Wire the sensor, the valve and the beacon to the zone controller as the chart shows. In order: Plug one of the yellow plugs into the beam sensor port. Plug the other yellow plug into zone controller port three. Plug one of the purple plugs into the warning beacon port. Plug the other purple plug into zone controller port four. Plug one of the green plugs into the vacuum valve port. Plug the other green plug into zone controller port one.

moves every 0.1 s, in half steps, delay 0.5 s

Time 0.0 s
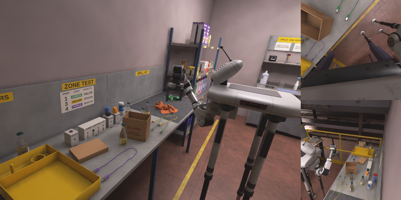C519 R549594538499600494589504545110e583578613

hold
R500496500
R500484500e500484500
R500468500e500468500
R500456500e500456500
R500448500e500452496
R500448500e500452496
R500454500e500456498
R500460500e500460500
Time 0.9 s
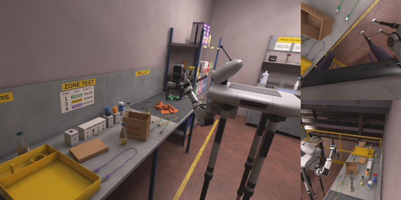C519 R549591538499600494589504545110e583577613

R500462500e500462500
R500464500e500462502
R500460500e500458500
R500458500e500458500
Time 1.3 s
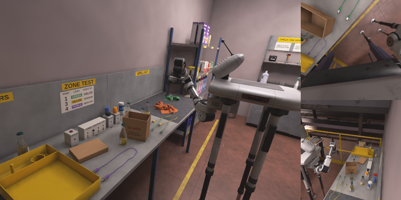C519 R549581538499600494589504545110e583567613

R500464500e500462502
R500478500e500470504
hold
hold
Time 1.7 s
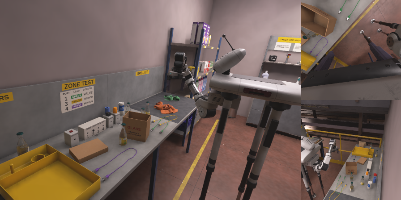C519 R549573538499600494589504545110e583559613

hold
hold
hold
B500501500
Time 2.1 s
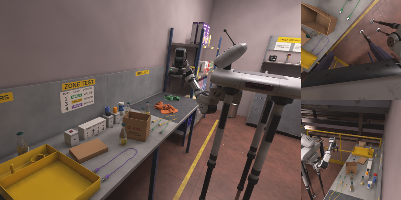C519 R549566538499600494589504545110e583551613

B502505500
B504510500
B507516500
B509522500
B511528500
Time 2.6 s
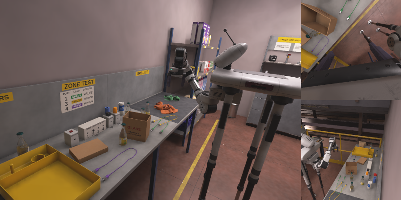C519 R549566538499600494589504545110e583551613

B512532500
B514536500
B515538500
B516541499
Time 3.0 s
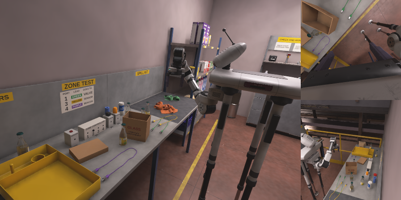C519 R546566536499600494589504545110e580551611

B517542499
B517543500
B517543500
B517542500
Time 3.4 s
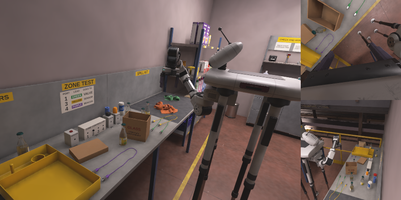C519 R534566525499600494589504545110e569551602

B516540500
B515537500
B513534500
B512530500
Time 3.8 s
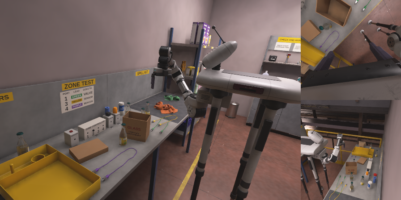C519 R519566513499600494589504545110e555551590

B510525500
B508520499
B505514500
B503509500
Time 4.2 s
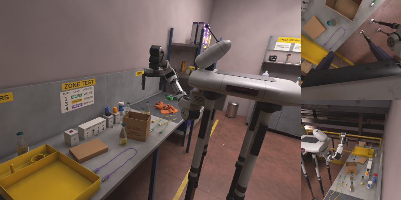C519 R505566502499600494589504545110e540551578

hold
hold
hold
hold
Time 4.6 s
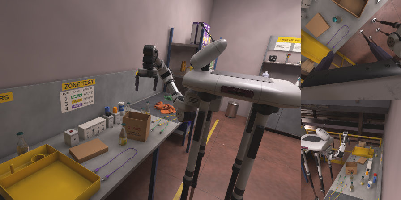C519 R496567495499600494589504545110e531550570

hold
hold
hold
R503506508500502500460
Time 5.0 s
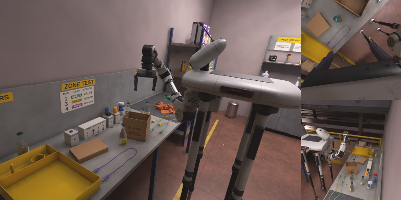C519 R495566494499600494589504545110e530550569

R508516521500506500460
R518534549498522500460
R526550572498540500460
R528556580498564504460
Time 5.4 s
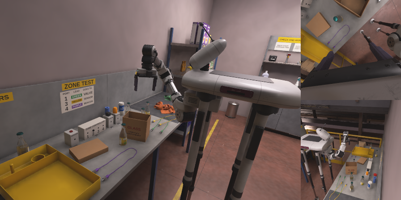C519 R496566494499600494589504545110e530551569

R526554576499580510460
R524552572501588514462e634514528
R521550571501590516500e635508512
R520548573503590518500e630506500
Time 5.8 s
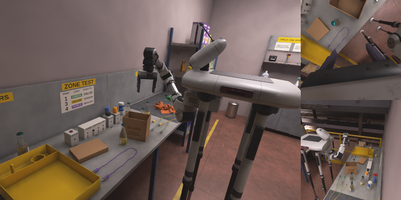C519 R497570499498600494592504539089e534554573

R522546573501590518500e622508489
R524546572499590516500e619508481
R524548572497590514500
R526550572493590511500
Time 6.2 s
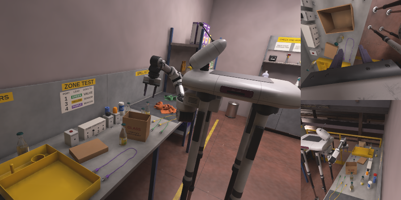C519 R503583517488599498597512478040e558560583

R528550572489590509500
R528550572489590509500e576514470
R527550570489590511500e559528484
R527550570489588511500e555524480
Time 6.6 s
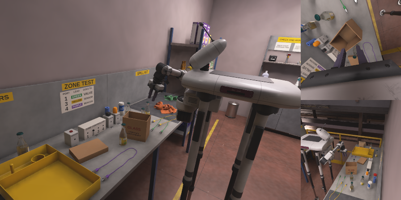C519 R508594532478597510561522423032e585562581

R527550570489590513500e556510468
R529550570491590513500e553498460
R529550570489590513500e540516477
R529550570485590511500e528532494
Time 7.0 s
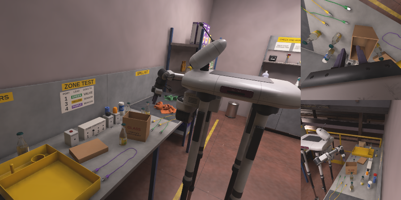C519 R514604547481597517499517401032e604564574

R527552566479588510500e522526494
R529552562472588504500e515510491
R528550558466588501500e508506495
R528550556463586495500
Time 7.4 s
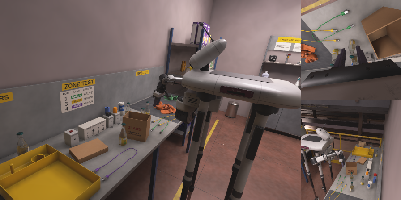C519 R519614560484597520444508417032e615567569

R526552554461584493500
R526556552463584489500
R524564550467584486500
R524578548477574486500
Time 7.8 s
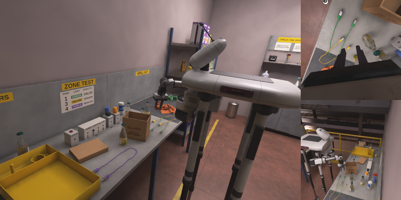C519 R525625573490599514405494469032e621572567

R521592545487558489500
R516590529495534492500
R509578509500514496500
R502550500e501528508
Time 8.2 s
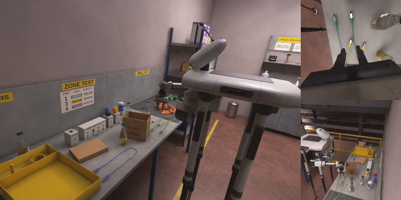C519 R531637586497599487408502539032e619574569

R500526496
R500510498
hold
hold
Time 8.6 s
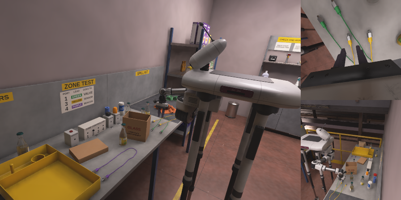C519 R535655594497598478428513568032e617579572

hold
hold
R497514492498498498488
R497530484
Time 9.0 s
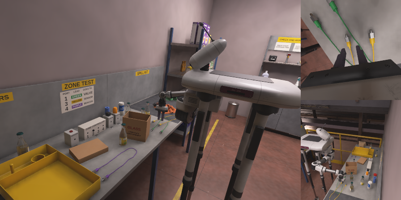C519 R535661593497598479429513569032e618583573

R496546480496498496500
R496552480496500496500
R497542484
R499526492
R502514496
R502514496498498498480
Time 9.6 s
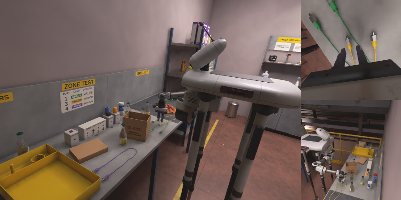C519 R535664592498597478428514568032e617584574

hold
hold
hold
hold
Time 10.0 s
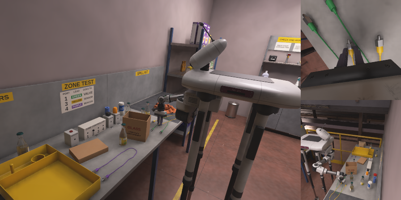C519 R534671589499597476428516568020e615588576

hold
R502498496
R502476498
R500436500
R500398500e511452481
R500380500
R500376500500500500500
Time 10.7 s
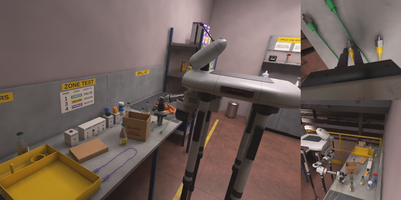C519 R534671589499597476428516567018e615588576

R498376500502498502500e508458477
R498376500508494505500e515482481
R498376504517488511500e518482477
R497376508525480514500e518470471
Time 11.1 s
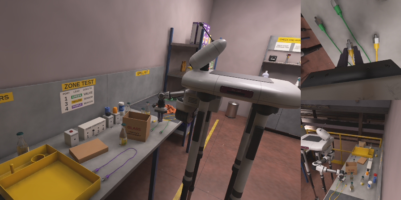C519 R534659589501597476428517567018e616581574

R493376511533474516500e516468469
R489378513537472515500e511494487
R489378515537472513500e506500496
R487376517539472511500e500488494
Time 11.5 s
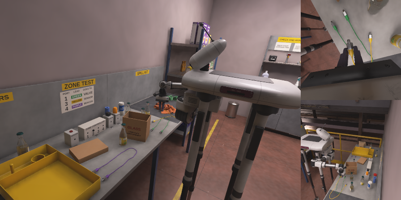C519 R534633589499598479426514566018e618573569

R483376517541472511500e490484499
R481376517541472509500e484486505
R481376519543472507500e477486512
R480376522544474505500e468490523
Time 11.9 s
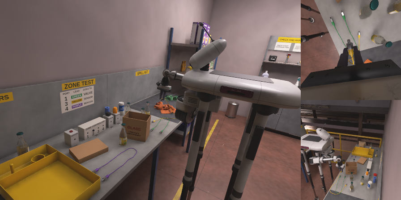C519 R533608591491600500416492553018e621568564

R478376522544476503500e458492529
R474376522544476501500e450490532
R472376524544476499500e439492537
R472376526546478499500e431492539
